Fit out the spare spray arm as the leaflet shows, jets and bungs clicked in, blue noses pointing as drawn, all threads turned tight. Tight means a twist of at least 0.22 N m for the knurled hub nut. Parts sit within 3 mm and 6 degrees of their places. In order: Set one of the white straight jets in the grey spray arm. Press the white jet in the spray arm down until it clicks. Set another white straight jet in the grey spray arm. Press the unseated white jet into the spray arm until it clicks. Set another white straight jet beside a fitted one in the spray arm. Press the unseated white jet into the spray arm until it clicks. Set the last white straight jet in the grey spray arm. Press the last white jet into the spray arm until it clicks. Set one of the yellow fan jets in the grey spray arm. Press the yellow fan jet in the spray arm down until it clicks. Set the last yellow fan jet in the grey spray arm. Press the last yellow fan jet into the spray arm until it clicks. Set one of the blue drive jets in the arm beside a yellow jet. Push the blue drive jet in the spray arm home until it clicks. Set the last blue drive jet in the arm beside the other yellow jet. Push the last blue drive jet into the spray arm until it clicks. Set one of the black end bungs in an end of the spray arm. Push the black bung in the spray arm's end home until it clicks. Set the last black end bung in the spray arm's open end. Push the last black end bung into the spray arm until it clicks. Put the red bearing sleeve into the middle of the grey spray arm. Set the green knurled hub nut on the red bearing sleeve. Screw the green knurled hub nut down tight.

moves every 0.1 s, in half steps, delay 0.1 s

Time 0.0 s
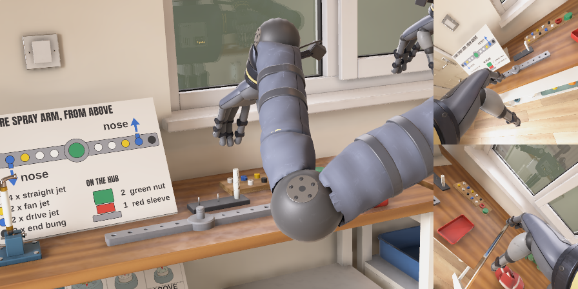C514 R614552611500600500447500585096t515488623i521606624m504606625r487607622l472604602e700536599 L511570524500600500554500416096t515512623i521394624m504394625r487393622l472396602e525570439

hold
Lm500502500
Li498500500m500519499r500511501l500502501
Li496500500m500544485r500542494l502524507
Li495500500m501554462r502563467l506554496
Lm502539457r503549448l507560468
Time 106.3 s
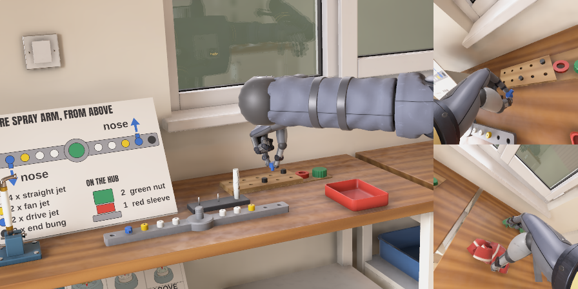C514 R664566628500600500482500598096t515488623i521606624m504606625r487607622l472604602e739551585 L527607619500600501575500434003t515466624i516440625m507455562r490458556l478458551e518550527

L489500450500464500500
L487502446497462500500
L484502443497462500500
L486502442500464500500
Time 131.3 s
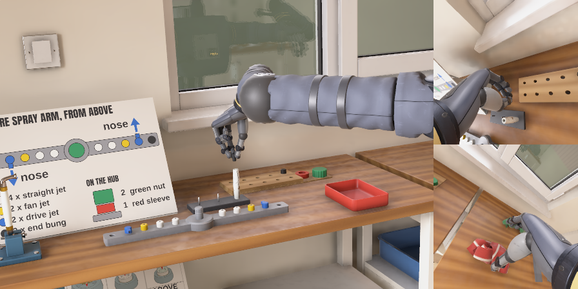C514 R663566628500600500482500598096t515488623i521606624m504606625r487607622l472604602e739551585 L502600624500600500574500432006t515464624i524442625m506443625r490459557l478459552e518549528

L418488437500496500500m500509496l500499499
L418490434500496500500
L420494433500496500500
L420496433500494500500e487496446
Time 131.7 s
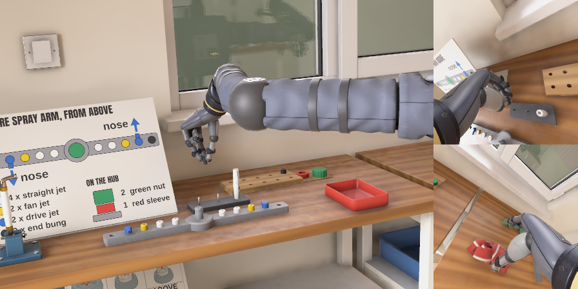C514 R664566628500600500482500598096t515488623i521606624m504606625r487607622l472604602e740551585 L483598610500600500576500435006t515464624i524442625m506443625r490458556l478458551e513549515

L421498429e490494446
L423500427499496501500
L426506425499496501500
L428508425500496500500
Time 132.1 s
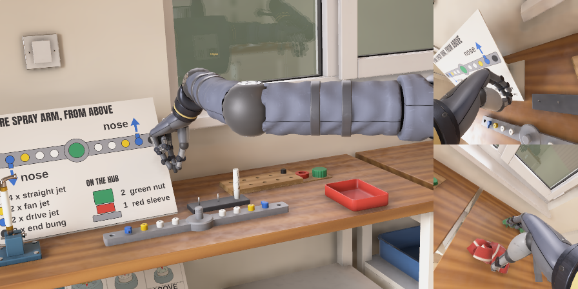C514 R664566628500600500482500598096t515488623i521606624m504606625r487607622l472604602e739551585 L466597594500600499578500437006t515464624i524442625m506443625r490458556l478458551e510549503

L428510422500494500500
L431512422
L433516420500496500500
L436518421
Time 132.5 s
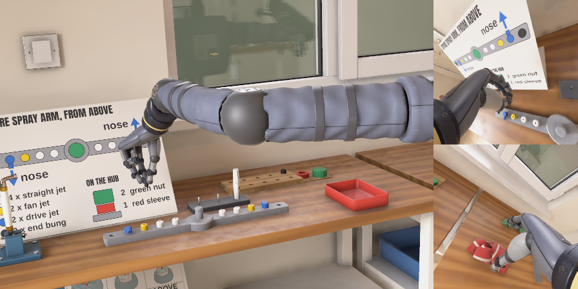C514 R664566628500600500482500598096t515488623i521606624m504606625r487607622l472604602e739551585 L451600577500600499580500440006t515464624i524442625m506443625r490458556l478458551e509550493

L442522425500496500500
L449524432
L459526445500498500500
L470526460
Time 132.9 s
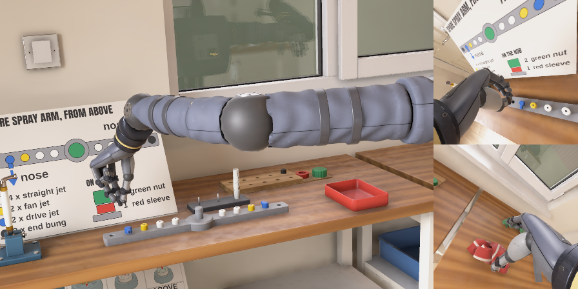C514 R664566628500600500482500598096t515488623i521606624m504606625r487607622l472604602e739551585 L439605561500600500581500442006t515464624i524442625m506443625r490458556l478458551e509551486

L484528477
L495526489
L499520496
L500512500
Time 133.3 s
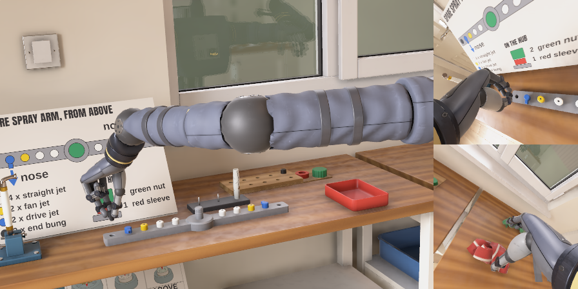C514 R664566628500600500482500598096t515488623i521606624m504606625r487607622l472604602e739551585 L436611556500600499581500442006t515464624i524442625m506443625r490458556l478458551e510551484

L501506501
L501502501
hold
hold
L497516503t502479492i497512495m499510495r499499500
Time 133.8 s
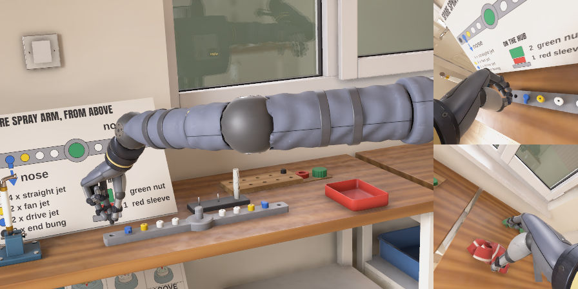C514 R664566628500600500482500598096t515488623i521606624m504606625r487607622l472604602e739551585 L436612556500600499581500442006t515464624i524442625m506443625r490458556l478458551e509551485

L493530507t502477491i497513495m499511495
L494534506
L499528501
L500518500i498514495
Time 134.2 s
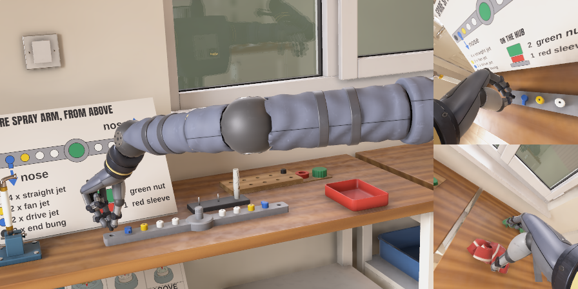C514 R664566628500600500482500598096t515488623i521606624m504606625r487607622l472604602e739551585 L435617557500600499581500442006t514464624i523442625m506443625r490457556l478458551e509553488

L500512500
L500508500
L499510499500500500500
hold
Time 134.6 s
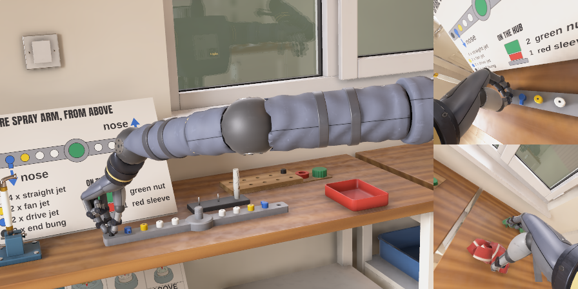C514 R664566628500600500482500598096t515488623i521606624m504606625r487607622l472604602e739551585 L435620557500600500581500442005t514463624i525442625m506444625r490457556l478458551e509553488

Lt504477490
hold
hold
L499514499503498503500
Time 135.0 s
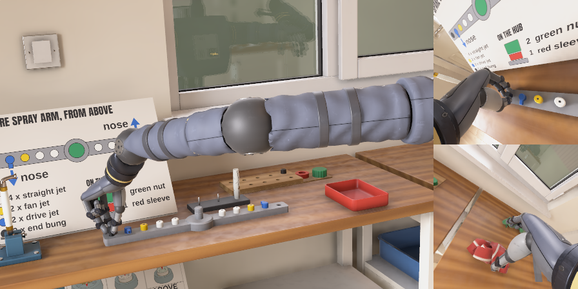C514 R664566628500600500482500598096t515488623i521606624m504606625r487607622l472604602e739551585 L434620557500600500581500442005t514463624i525442625m506444625r490457556l478458551e509553488

L500518497505498509500
L500522494507500510500
L499526496505502509500t505477491i496514494
hold
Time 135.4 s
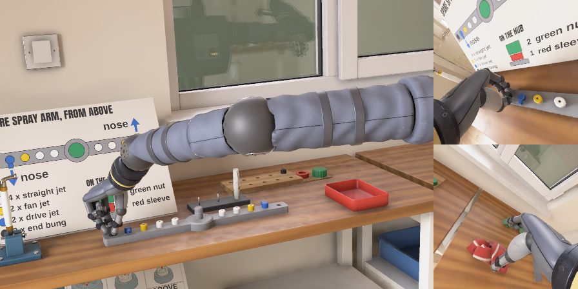C514 R664566628500600500482500598096t515488623i521606624m504606625r487607622l472604602e739551585 L435621557493600506582509443005t514463624i525442625m506445625r490457556l478458551e509553485

L497524497499500501500t504476491i497511496m500510495
L496522498
hold
hold
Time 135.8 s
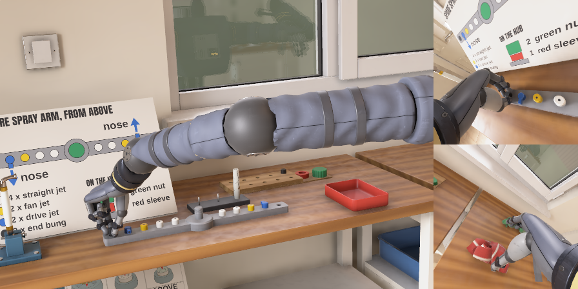C514 R664566628500600500482500598096t515488623i521606624m504606625r487607622l472604602e739551585 L435621557491599506581511443005t514463624i525442625m506445624r490457556l478458551e510553484

L497524500
L497526500
L496528498
L496528498
hold
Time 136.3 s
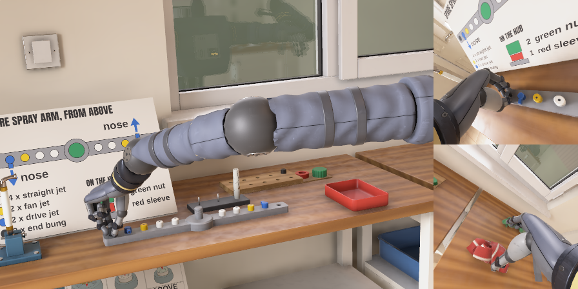C514 R665566628500600500482500598096t515488623i521606624m504606625r487607622l472604602e739551585 L435621557491599507581511443005t514463624i525442625m506445624r490457556l478458551e510553484

L497530500
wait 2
L497522500t503479492i497510496m499509496
L497512500t503481493i497509497m499508497
L499504501t503482494i497509497m499507497
L500498500t503483494i498508497
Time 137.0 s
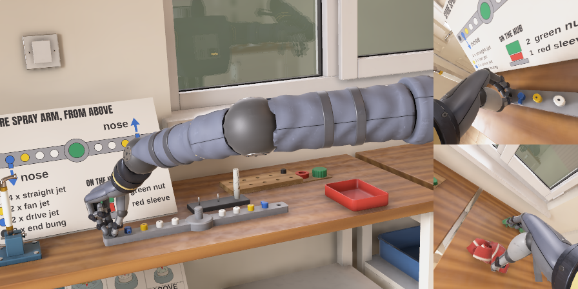C514 R664566628500600500482500598096t515488623i521606624m504606625r487607622l472604602e739551585 L435621557492599506581510442005t514463624i524442625m506444625r490457556l478458551e510553484

L500498500
Lt502488496i499506498m500505498
Lt501496499i499502499m500502499
Lt500501500i500499500m500499500
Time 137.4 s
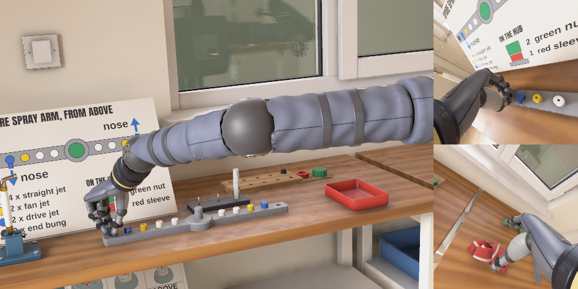C514 R664566628500600500482500598096t515488623i521606624m504606625r487607622l472604602e739551585 L435621557492600505581510442006t514463624i524441625m505444625r490457556l478458551e510552483

Lt500502500i500498500m500498500
Lt500503500i500497500m500497500
Lt500503500m500497500
hold
Lt501501500m500498500r500500503l500501501
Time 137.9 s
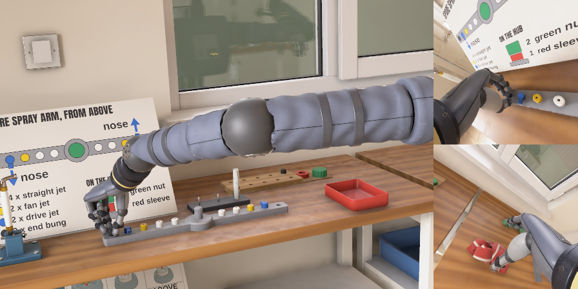C514 R664566628500600500482500598096t515488623i521606624m504606625r487607622l472604602e739551585 L435621557492600505581510442013t513467624i524438625m505441625r490457556l478458551e510552483

L500498500t501503500i499498500m501495500r500500504l501502505
L500488500t501504500i499497500r500501503l500501504
L500478500t501503500r500502506l501502504
L500474500499500496500i500499500l501502503
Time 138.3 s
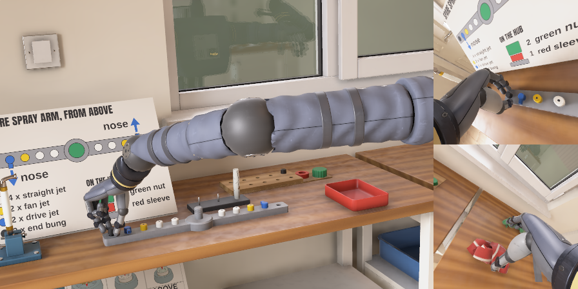C514 R664566628500600500482500598096t515488623i521606624m504606625r487607622l472604602e739551585 L435620557492600505581510442019t514470624i523436625m506436625r490457560l478460555e510552483

L500474500495500491500r500500502l501501503
L499484501492500488500r500500502
L499494501493500490500
L500498500494500494500l500500501
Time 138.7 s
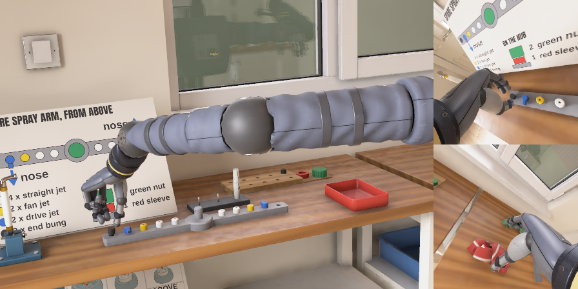C514 R664566628500600500482500598096t515488623i521606624m504606625r487607622l472604602e739551585 L435615557497600502582503442022t515471624i523435625m506435625r490459564l479462558e510552485

Lr500501501
L500500500500500500500
L500500500
hold
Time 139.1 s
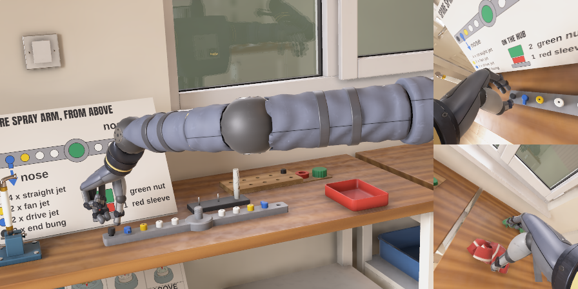C514 R664566628500600500482500598096t515488623i521606624m504606625r487607622l472604602e739551585 L435615557500600500582500442022t515472624i523435625m506435625r490460566l478462559e509552486

hold
L490502504
L480504511
L476508515
L477508514e502502540
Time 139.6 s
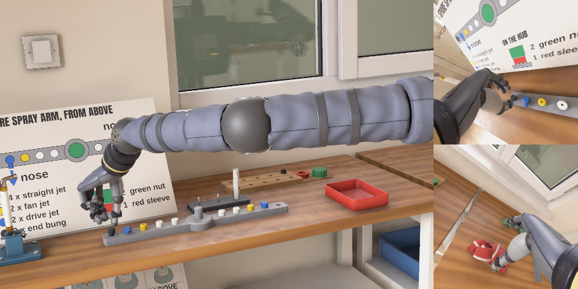C514 R664566628500600500482500598096t515488623i521606624m504606625r487607622l472604602e739551585 L433615558500600500582500442022t515472624i523435625m506435625r490460566l478462559e509553490

L486508508
L494506503
L501510499
L500510497
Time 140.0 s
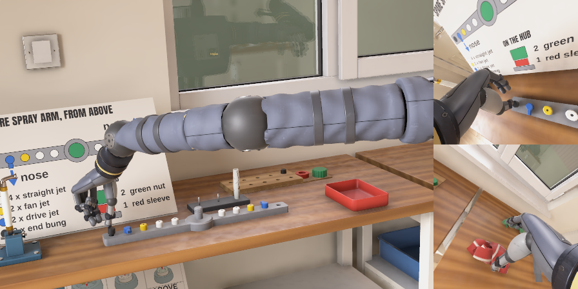C514 R664566628500600500482500598096t515488623i521606624m504606625r487607622l472604602e739551585 L429617560500600500582500442022t515472624i523435625m506435625r490460566l478462559e510554496

L500512497
L499514499
L499516499
Lt500502501
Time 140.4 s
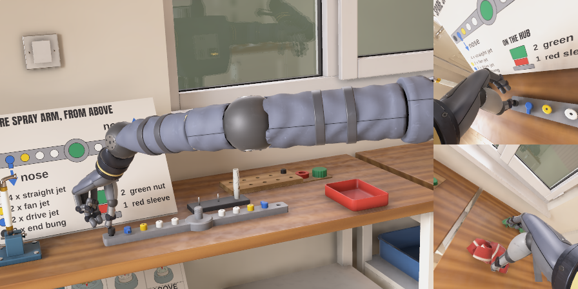C514 R664566628500600500482500598096t515488623i521606624m504606625r487607622l472604602e739551585 L430617560500600500582500442020t515470624i523435625m506435625r490460566l478462559e510554496

Lt500503501
hold
Lt500504501
L499520499t500505501
L499526499
L499532499
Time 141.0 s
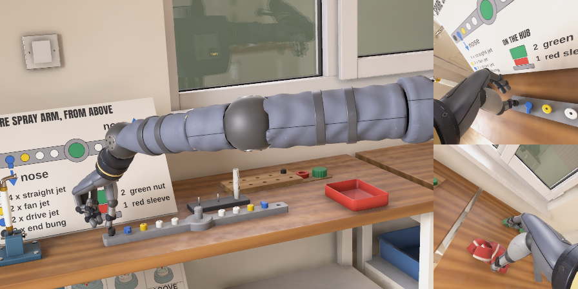C514 R664566628500600500482500598096t515488623i521606624m504606625r487607622l472604602e739551585 L430617559500600500582500442021t515471624i523435625m506435625r490460566l478462559e510554496

L499536499
Lt500505502
hold
hold
L497536500t500507502
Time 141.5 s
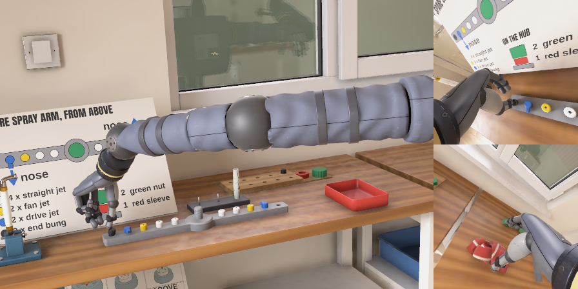C514 R665566628500600500482500598096t515488623i521606624m504606625r487607622l472604602e739551585 L430618559501600501582500443020t515470624i523435625m506435625r490460566l478462559e510554497

L497538500
L496540498t500508502
hold
Lt501509502
Lt501510502
hold
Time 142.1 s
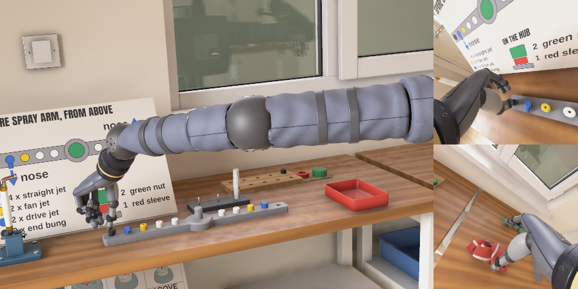C514 R665566628500600500482500598096t515488623i521606624m504606625r487607622l472604602e739551585 L430618559501600501582500443020t515470624i523435625m506435625r490460566l478462559e510554496

L496540501t501510503
Lt501511503
hold
L496544496
Lt501512502
L496544496
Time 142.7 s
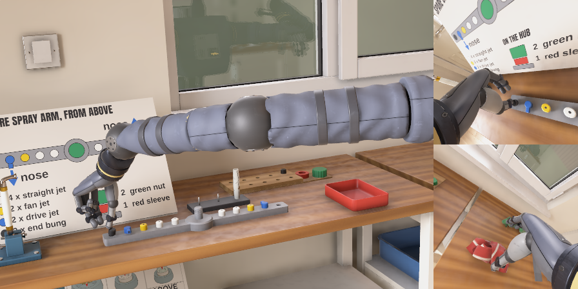C514 R665566628500600500482500598096t515488623i521606624m504606625r487607622l472604602e739551585 L430617559501600501582500443020t515470624i523435625m506435625r490460566l478462559e510555497

Lt500513502
hold
Lt499514502
hold
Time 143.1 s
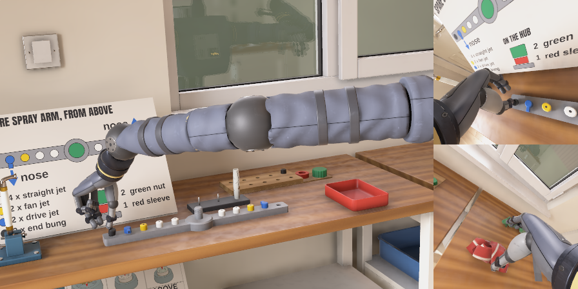C514 R665566628500600500482500598096t515488623i521606624m504606625r487607622l472604602e739551585 L430618559501600501582500443020t516470624i523435625m506435625r490460566l478462559e510555496

L496544496t499514503
L496546496t499515503
L496546496
Lt498515502
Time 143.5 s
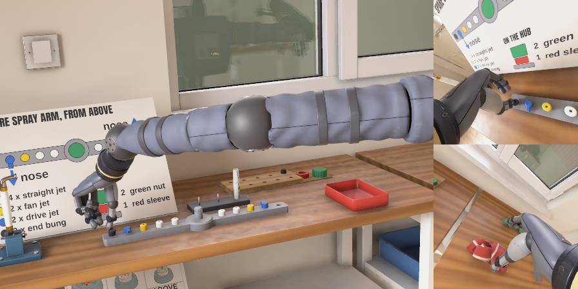C514 R665566628499600500482500598096t515488623i521606624m504606625r487607622l472604602e739551585 L430618558501600502582500443021t516471624i523435625m506435625r490460566l478462559e510555496

Lt499500500
Lt500490498
Lt501492498i501490502m500496500
L497508500t501504498i501481501m500488500
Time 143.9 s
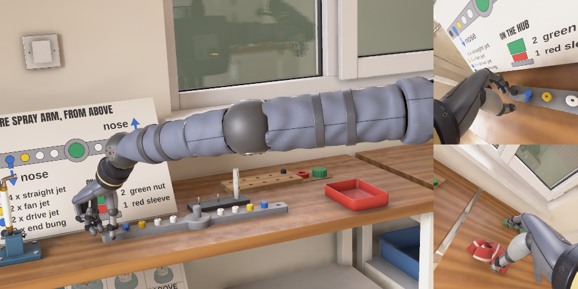C514 R664566628500600500482500598096t515488623i521606624m504606625r487607622l472604602e739551585 L430622558500600501582501442028t514480626i523438624m506435625r490460566l478462559e510555496

L496502504t500516499i501470500m500481500
Li500468499
L500502503t500509500i499476498
L500492500i499487498m500497500
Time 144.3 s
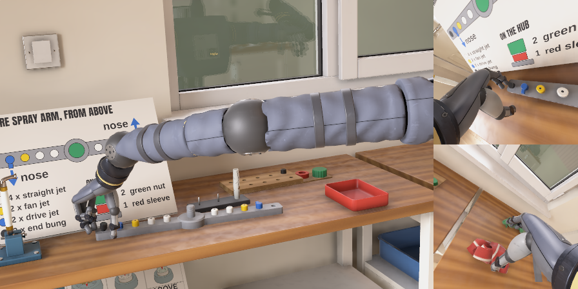C514 R664566628500600500482500598096t515488623i521606624m504606625r487607622l472604602e739551585 L429622559500600500582500442059t515489624i524412625m506417625r490460566l478462559e510555496

L500480500i500502501
L499476499i501512502
L501476499i501513502
L500478500i500508501
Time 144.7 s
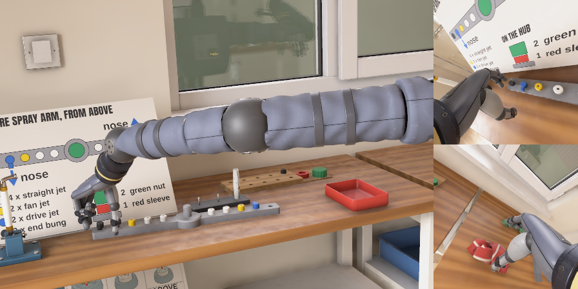C514 R664566628500600500482500598096t515488623i521606624m504606625r487607622l472604602e739551585 L429619559500600500582500442067t515492624i524406624m506415625r490460566l478462559e510554495

L500480500
L500488500
hold
hold
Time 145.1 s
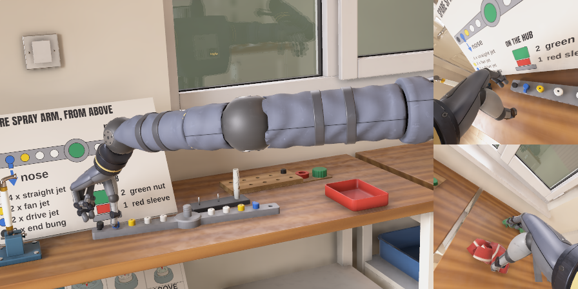C514 R664566628500600500482500598096t515488623i521606624m504606625r487607622l472604602e739551585 L429615559500600500582500442063t515492624i524414625m506415625r490460566l478462559e509553494

L500500500
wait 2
L517486506500504500500
L536476515500508500500
L563474526500514500500
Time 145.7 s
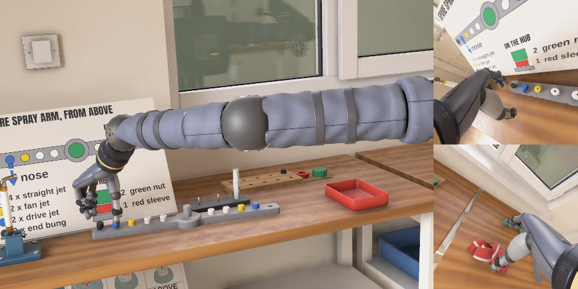C514 R663566628500600500482500598096t515488623i521606624m504606625r487607622l472604602e739551585 L432613560500600500580500441063t515492624i524414625m506415625r490460566l478462559e509553493

L585478538500520500500t500504500i500496500m500496500
L595484542500524500500t500508500i500493500m500492500
L597490543501524499500t500507500
L594498543501524499500
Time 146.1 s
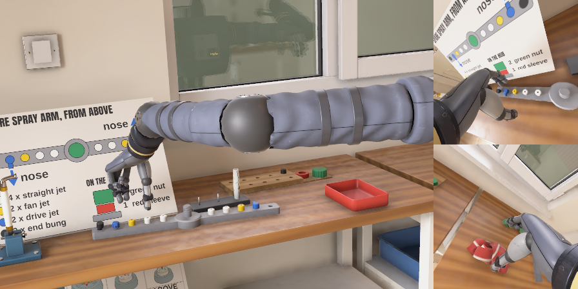C514 R664566628500600500482500598096t515488623i521606624m504606625r487607622l472604602e739551585 L450608568499600500570500429073t515497624i524409626m506409625r490460566l478462559e510551484

L588502540500522500500
L576504533499518499500i500499500
L560506526499514499500
L543508519501510499500
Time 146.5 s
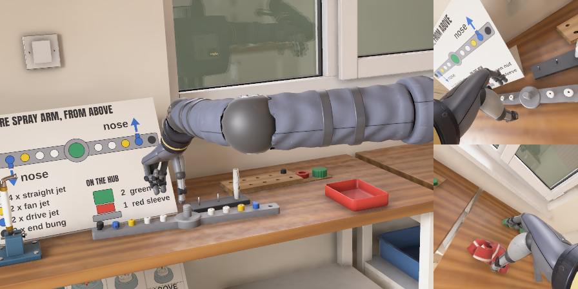C514 R664566628500600500482500598096t515488623i521606624m504606625r487607622l472604602e739551585 L468609576500600500559500419078t515500624i524407626m506407625r490460566l478462559e510551482

L531508515501508499500
L520506509
L513506505500504500500
hold
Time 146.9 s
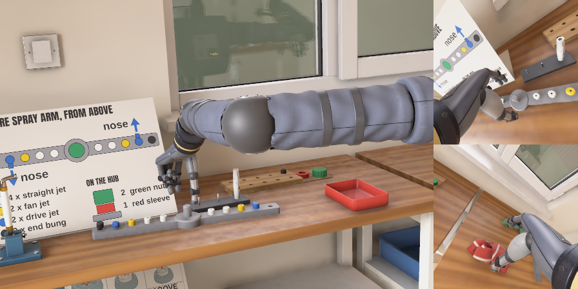C514 R664566628500600500482500598096t515488623i521606624m504606625r487607622l472604602e739551585 L474610579500600500555500416078t515500624i524407626m506407625r490460566l478462559e510551483

L501502501
hold
hold
hold
L501520499
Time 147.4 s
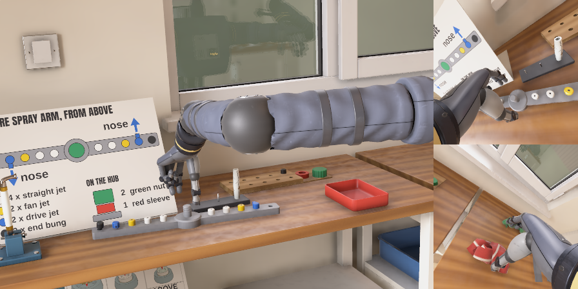C514 R664566628500600500482500598096t515488623i521606624m504606625r487607622l472604602e739551585 L474611580500600500554500416078t515500624i524407626m506407625r490460566l478462559e510551483

L503540497499500499500
L503550497
L501548499
L501542499
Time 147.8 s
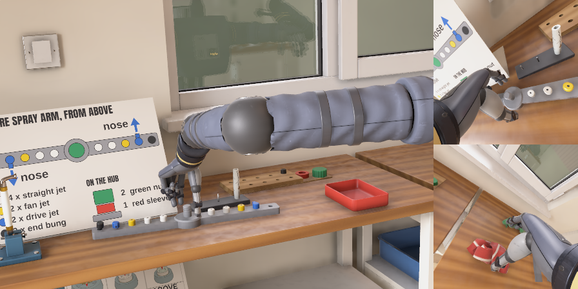C514 R664566628500600500482500598096t515488623i521606624m504606625r487607622l472604602e739551585 L475619579501600500554499416078t515500624i524407626m506407625r490460566l478462559e510552484

L500530500
L500514500
hold
hold
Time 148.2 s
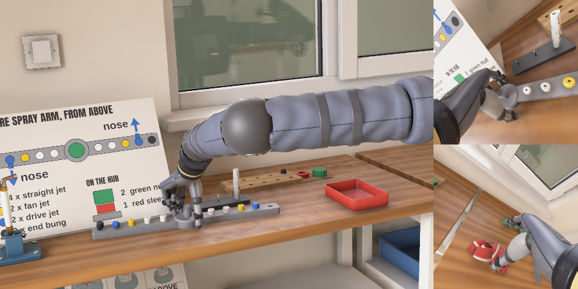C514 R664566628500600500482500598096t515488623i521606624m504606625r487607622l472604602e739551585 L475625579501600500554499416078t515500624i524407626m506407625r490460566l478462559e509553485

Lt500495500i500504500m500504500
L500500500t500494500m500505500
Lt500494500i500504500m500505500
Lt500495500i500504500m500505500
Lt500495500i500505500m500505500
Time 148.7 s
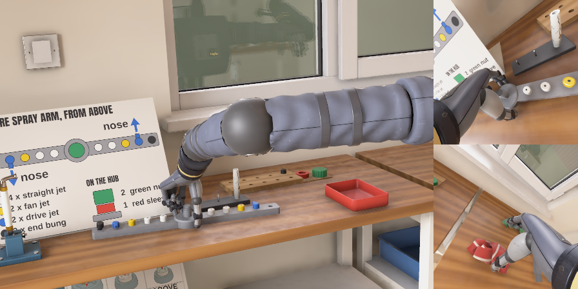C514 R664566628500600500482500598096t515488623i521606624m504606625r487607622l472604602e739551585 L475625579501600500554499416068t515495624i524411625m506411625r490460566l478462559e509553485

Lt500495500i500504500m500505500
Lt500500501i500505500m500505500
Lt500501500i500505500m500501500
Lt500499500i500499500
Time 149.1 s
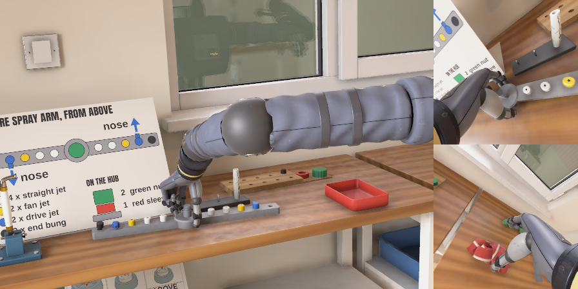C514 R664566628500600500482500598096t515488623i521606624m504606625r487607622l472604602e739551585 L475625579500600500554499416060t515491624i524416626m506416625r490460566l478462559e509553485

Lt501486499i500502500m500504499r500500499l501499499
Lt501475497i499508499m500510498r500500497l501499498
Lt502470495i499515499m500514497l501499497
L501498499t502472495i499515498m500515496r500500497
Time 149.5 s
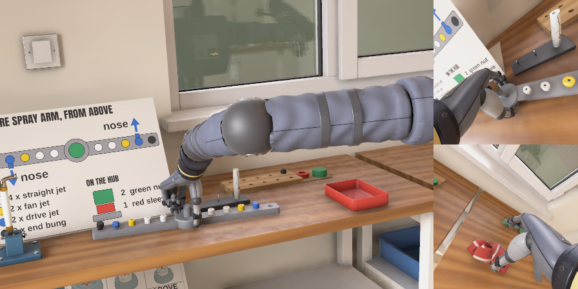C514 R664566628500600500482500598096t515488623i521606624m504606625r487607622l472604602e739551585 L475625579501600500554499416057t515489624i524416625m506417625r490460565l479461558e509553485

L509496495500496500500t502471494i499517498m500517496r500500497l501500498
L517494489500494500500r500500497l500500498
L525494482500492500500r500500497l500500498
L527494479500488500500
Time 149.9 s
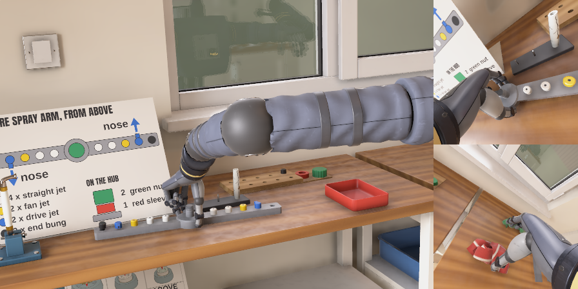C514 R663566628500600500482500598096t515488623i521606624m504606625r487607622l472604602e739551585 L477625578501600500556499417056t515489624i524418625m506418625r490460561l479460555e510552484

L530496480500488500500t502470494r500499497l500499498
L530498480500488500500
L524500485500492500500
L517504489500494500500t501477497i498512499m500512498l500500499
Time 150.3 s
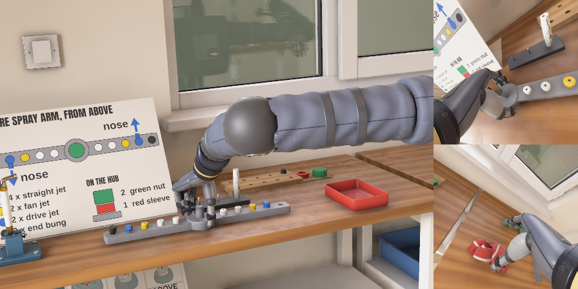C514 R664566628500600500482500598096t515488623i521606624m504606625r487607622l472604602e739551585 L483624574500600500563500422056t515489624i524418625m506418625r490459558l478460553e510551479

L509504495t500492500i499504500m500504500l501500500
Lt500501500i500499500m500499500r500500501l500500501
Lt500502500i500498500m500498500
Lt500502500i500497500m500497500
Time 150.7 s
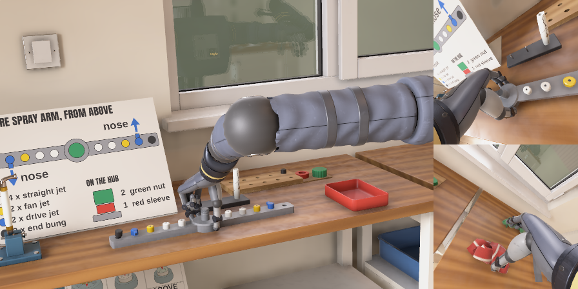C514 R664566628500600500482500598096t515488623i521606624m504606625r487607622l472604602e739551585 L485625572500600500565500424060t515491624i524416625m506416625r490459558l478459553e510551478

Lt500503500i500496500m500496500
Lt500506500i500494500m500494500r500500502l501501502
Lt500504500i500497500m500497500r500500504l501501504
Lt500502500r500500504
Lr500500503l500501504
